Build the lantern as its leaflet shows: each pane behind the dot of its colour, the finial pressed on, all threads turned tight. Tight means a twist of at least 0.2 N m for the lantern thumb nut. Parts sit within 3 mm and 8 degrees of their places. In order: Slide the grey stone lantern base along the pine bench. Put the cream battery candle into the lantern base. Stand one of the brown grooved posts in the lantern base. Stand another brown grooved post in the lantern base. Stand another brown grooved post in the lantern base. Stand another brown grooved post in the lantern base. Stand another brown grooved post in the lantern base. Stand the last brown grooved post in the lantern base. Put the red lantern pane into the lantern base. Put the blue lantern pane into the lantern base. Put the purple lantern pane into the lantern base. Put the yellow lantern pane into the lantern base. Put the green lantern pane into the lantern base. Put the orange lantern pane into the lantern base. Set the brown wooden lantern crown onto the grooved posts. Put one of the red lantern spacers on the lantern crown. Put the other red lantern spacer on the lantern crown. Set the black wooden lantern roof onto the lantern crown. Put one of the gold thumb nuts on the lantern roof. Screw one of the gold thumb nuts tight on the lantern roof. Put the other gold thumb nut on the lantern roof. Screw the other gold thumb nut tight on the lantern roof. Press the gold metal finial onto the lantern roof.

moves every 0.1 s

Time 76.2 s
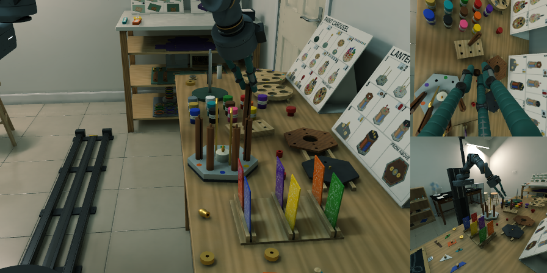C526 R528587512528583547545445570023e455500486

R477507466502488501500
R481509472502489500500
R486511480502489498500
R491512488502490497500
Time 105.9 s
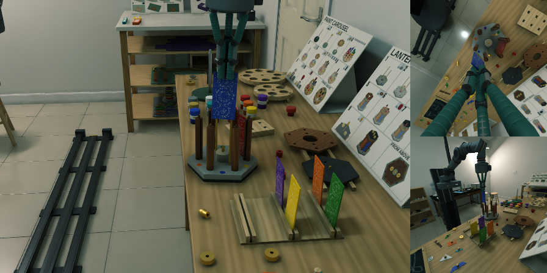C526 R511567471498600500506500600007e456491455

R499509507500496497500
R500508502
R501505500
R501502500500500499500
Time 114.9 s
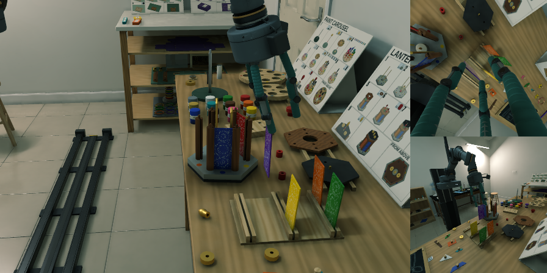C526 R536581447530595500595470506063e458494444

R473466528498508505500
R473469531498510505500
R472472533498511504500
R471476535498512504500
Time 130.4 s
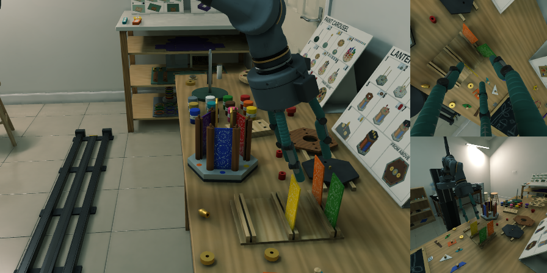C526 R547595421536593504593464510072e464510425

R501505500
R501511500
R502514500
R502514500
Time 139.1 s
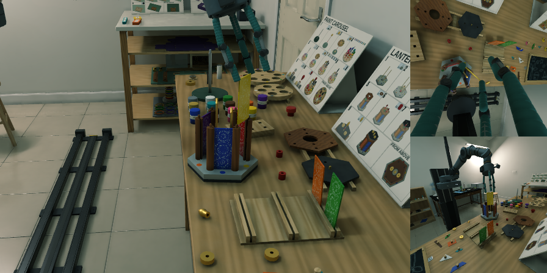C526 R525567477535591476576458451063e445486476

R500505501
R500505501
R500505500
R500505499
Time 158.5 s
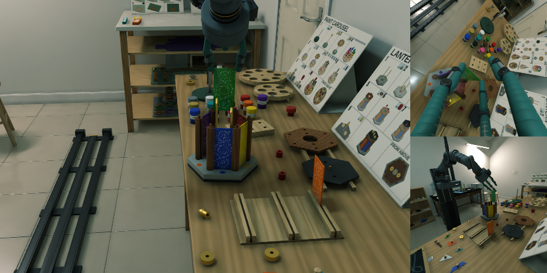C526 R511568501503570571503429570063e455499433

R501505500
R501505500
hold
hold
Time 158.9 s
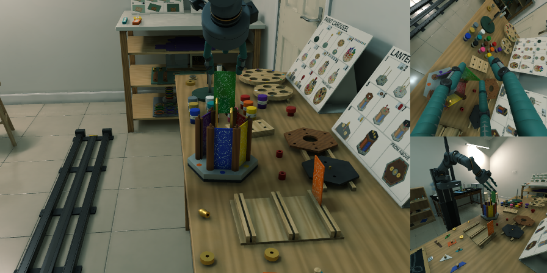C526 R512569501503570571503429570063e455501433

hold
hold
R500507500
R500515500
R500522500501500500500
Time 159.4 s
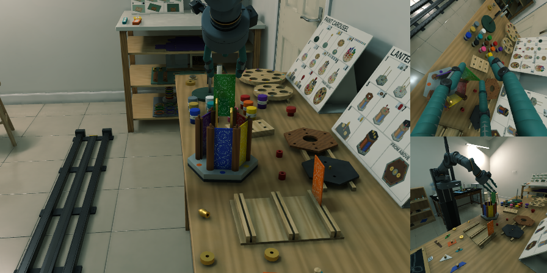C526 R512573501503570571503429570063e455502433

R500526499
R500528499500499500500
R500527500
R500525501
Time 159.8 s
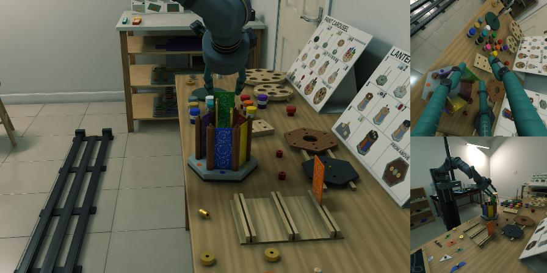C526 R512584501502570571502429570063e458510433

R500520500
R500515500
R500510500
hold
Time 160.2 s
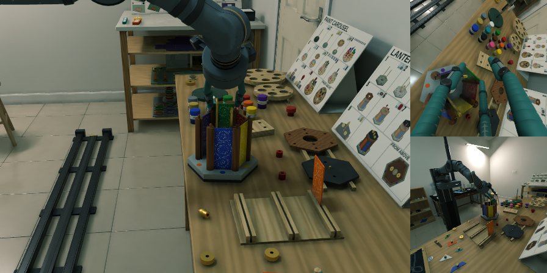C526 R512591501502570571502429570063e458514434

R500501500
hold
hold
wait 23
R500500500500500500510
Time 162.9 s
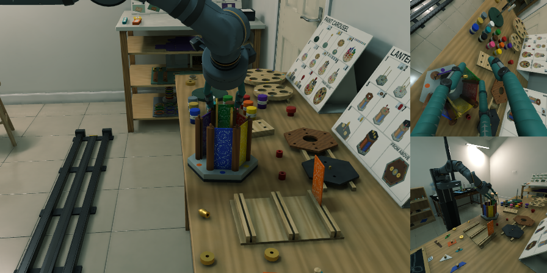C526 R512592501502570571502429570063e458515434

R500500500500500500508
hold
hold
R500499499
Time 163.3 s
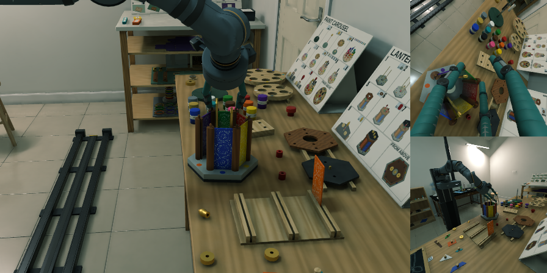C526 R512592501502570571502429570072e458515434

R500492498
R500483495
R502475487500503503500
R506472478500507506500
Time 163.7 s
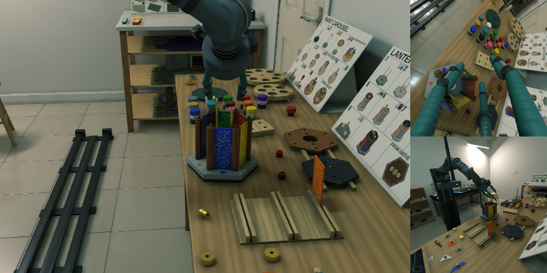C526 R512583497503570571506429570072e458510432

R516478467497515508500
R525487460492521509500e498484488
R532495458490525507500
R536500459490527505500
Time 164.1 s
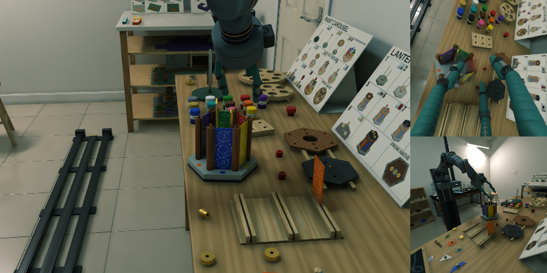C526 R524578480516578560537439570072e457502426

R537503459490528502500
R538506459490529500500
R538507459492529498500
R538508460493528497500
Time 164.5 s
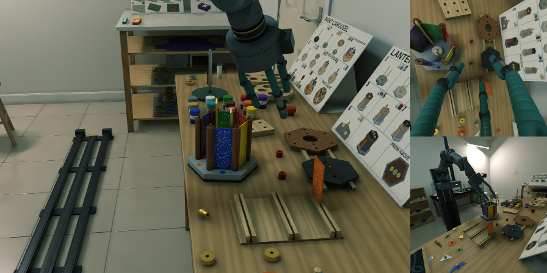C526 R540581462537585538565447555072e458499426

R539509461494528496500
R538511463495528495500
R534513467497526495500
R530515473499524496500
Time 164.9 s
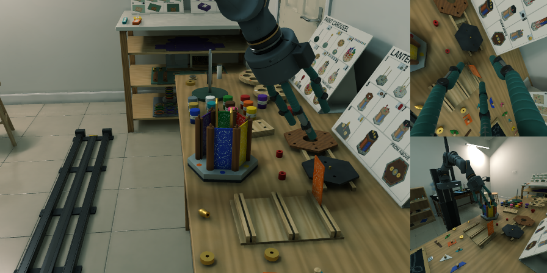C526 R556586447552584516579445528072e461502429

R523518480501522498500
R517519489502518499500
R510516495501511499500
R504512499
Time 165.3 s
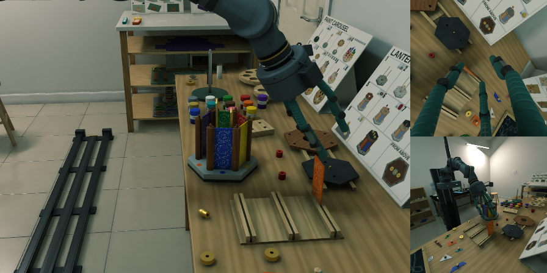C526 R562592442555583507583444509072e465512434

R502507500
R501503500500500500500
hold
hold
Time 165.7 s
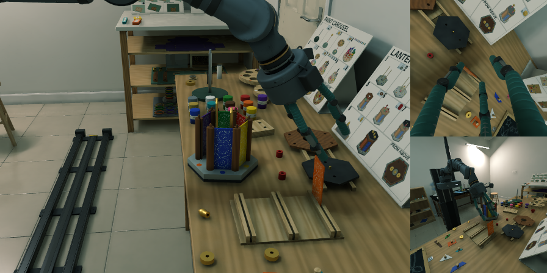C526 R562594442555583506583444509072e465514434

R501505501
R502510501
R503514501
R504514500
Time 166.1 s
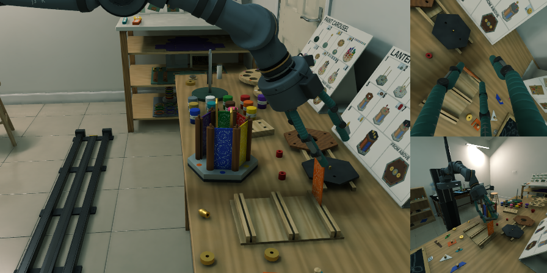C526 R563599442555583506583444509072e466519435

R502512500
R501508500
hold
R501501500
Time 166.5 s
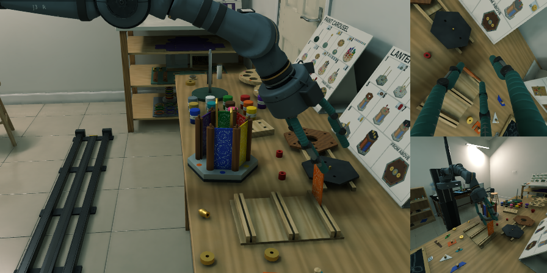C526 R564601442555583506583444509072e466524435

hold
hold
R500500500499500500485
R500499500
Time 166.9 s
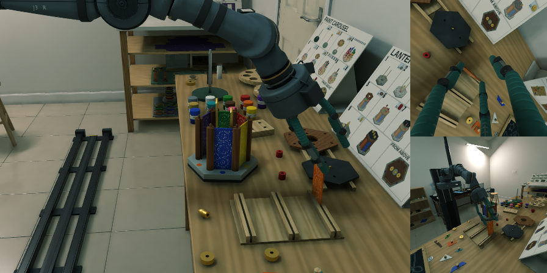C526 R564601442556583506582444509069e466524435

R500499500500500500500
hold
hold
R500498501
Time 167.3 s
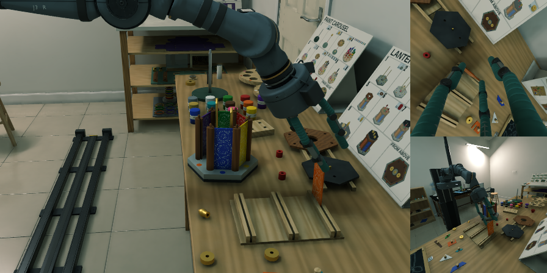C526 R564601442555583506582444509063e466524435

R499491501
R498483500500499500500
R495473497498496499500
R490466495497492498500
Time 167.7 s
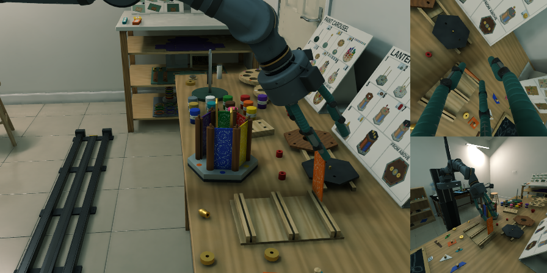C526 R562592442557582507581443514063e465515434

R482460492498488500500
R475459488499486502500
R472459485500486504500
R471461485501487505500e479471470
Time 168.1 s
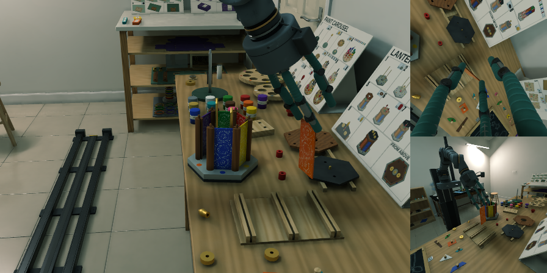C526 R552574436553584515578445530063e458495425

R471462485502489504500e479473472
R470463484502490503500
R472467485501492503500
R477472487501495503500
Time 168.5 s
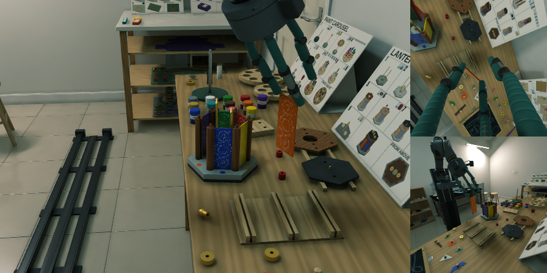C526 R541561430548585523575447539063e449482415

R481478489501497502500
R485482490
R489487493
R493492495
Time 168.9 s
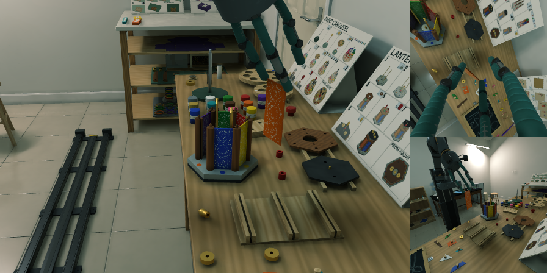C526 R534552425546585525575448540063e443476411

R497496499500500501500
R500499500
hold
hold
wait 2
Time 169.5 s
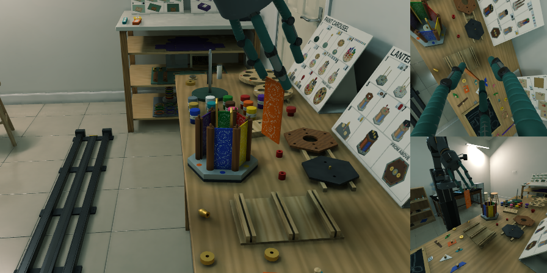C526 R533551425545586525576448540063e442476411

B500502500
B501508500
B501518500
B500529500
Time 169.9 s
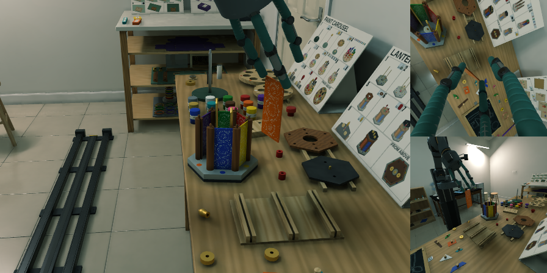C526 R533552428545586525576448540063e442476414

B500539500
B500547500
B500554500
B500560500
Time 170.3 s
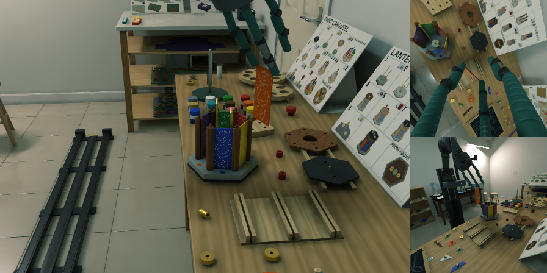C526 R531551448546586525576448540063e440476434

B501564500
B501566500
B500566500
B500565500
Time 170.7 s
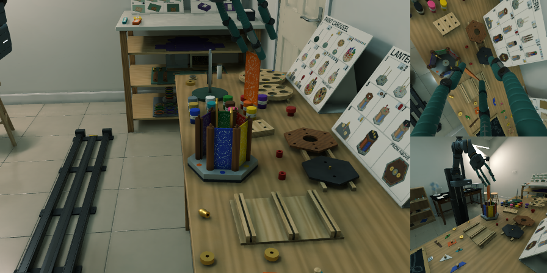C526 R528552477545586524576448540063e437476463

B500562500
B500557500
B501551500
B501544500
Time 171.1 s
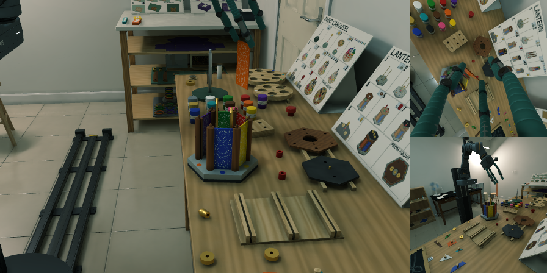C526 R526551503546586524576448540063e435476488

B500535500
B500525500
B500515500
hold
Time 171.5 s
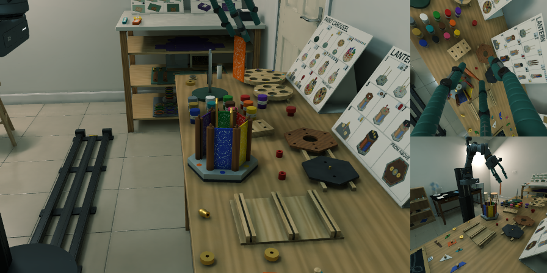C526 R524551515546586524576448540063e433476500

hold
hold
hold
hold
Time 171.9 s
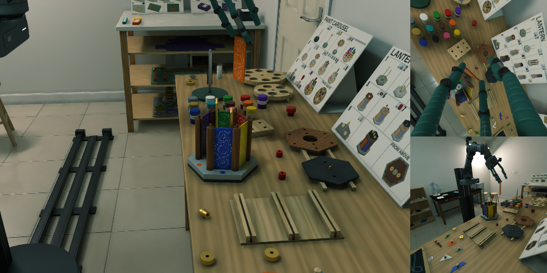C526 R525551514546586525576448540063e433476500

hold
hold
hold
hold
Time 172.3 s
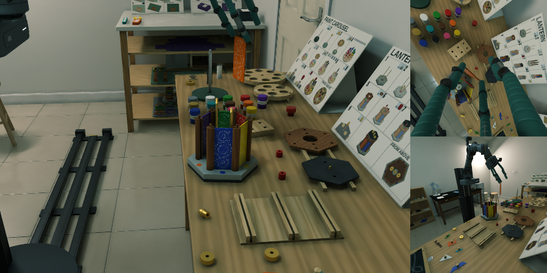C526 R525551514546586525576448540063e433476500

hold
hold
R500503500
R500508500e500508500
R500514500e500515500
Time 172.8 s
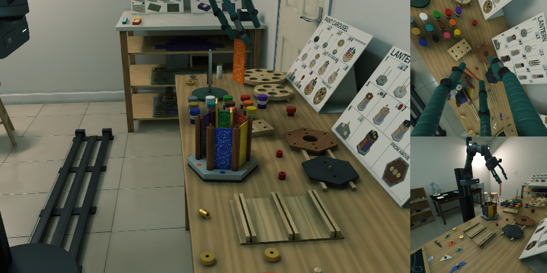C526 R525554514545586525576448540063e434477500

R500519500e500519500
R500523500e500521500
R500525500e501523500
R500524500e500522500
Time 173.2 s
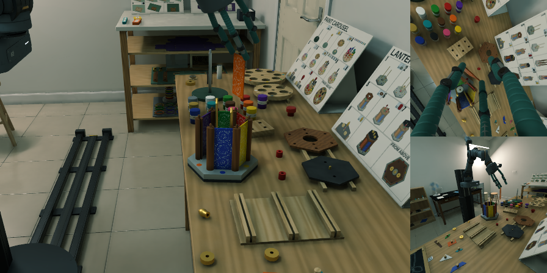C526 R525564514546586525576448540063e434486500

R500522500e500521500
R500521500e500521500
R500520500e500521500
R500520500e500521500
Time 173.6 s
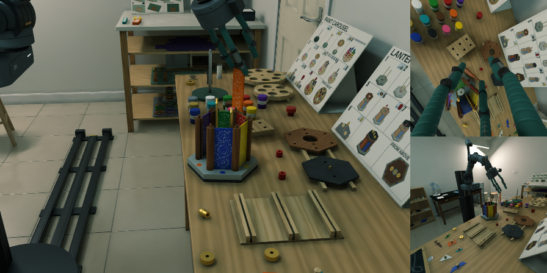C526 R525574514546586525576448540063e434495500

R500521500e500521500
R500521500e500521500
R500521500e500520500
R500520500e500520500
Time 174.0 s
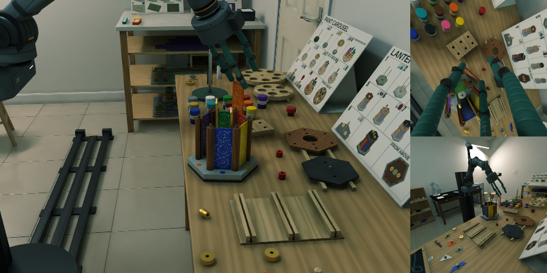C526 R525582514546586525576448540063e434505500

R500520500e500520500
R500518500e499519500
R500516500e499519500
R499512500e499517501
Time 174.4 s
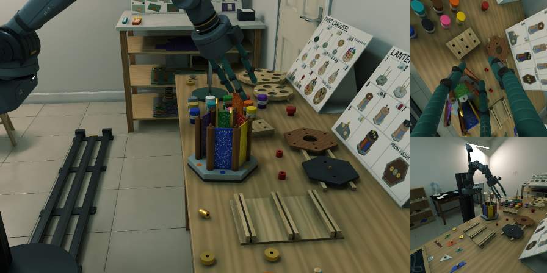C526 R525591514545586525576448540063e434513500

R500506500e499510501
hold
R500500500
hold
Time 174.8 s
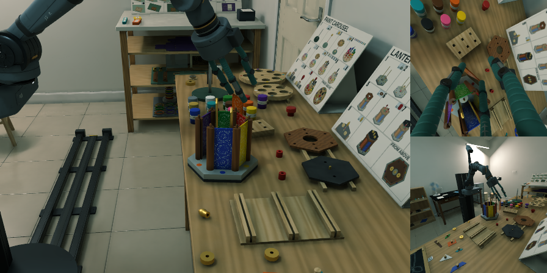C526 R525591514546586525576448540063e433516500

hold
hold
hold
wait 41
R498492500500500501500
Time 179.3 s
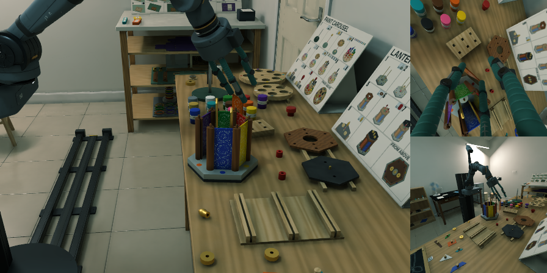C526 R525592514546586525576448540063e434516500

R496483499501500502500
R494471498502500503500
R492463496502500504500
R490457493502500504500
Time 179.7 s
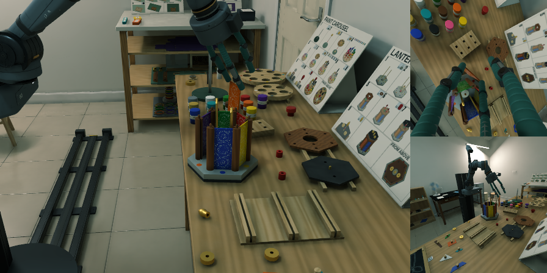C526 R522580513542587526578451539063e432514500

R489455489
R487456483
R486459477501500500500
R484467470500500498500
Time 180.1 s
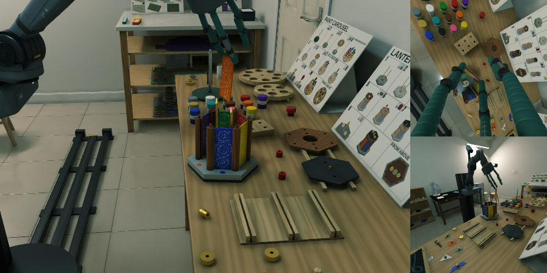C526 R517561506541587527578451538063e431513497

R481476464499499497500
R479487461499499497500
R479499462498500497500
R481509469
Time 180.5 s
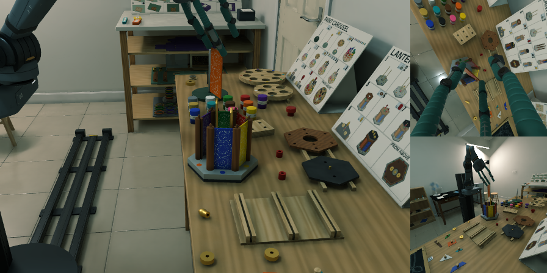C526 R509554492545586526576448539063e421507489

R484515476498500500500
R488518483
R492519489
R495516494
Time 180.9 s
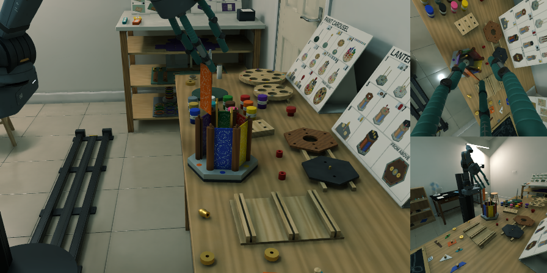C526 R503562482545586525575448541063e415504485

R498511498
R500505500
hold
hold
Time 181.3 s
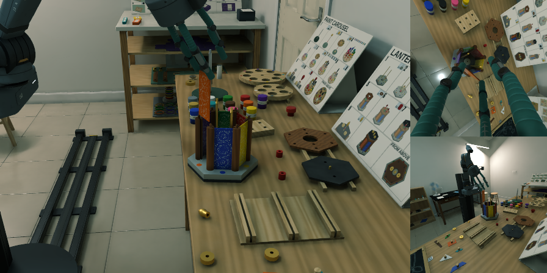C526 R503565481545586524576449541063e414504485

hold
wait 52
R500502500
R500505500
R500506500
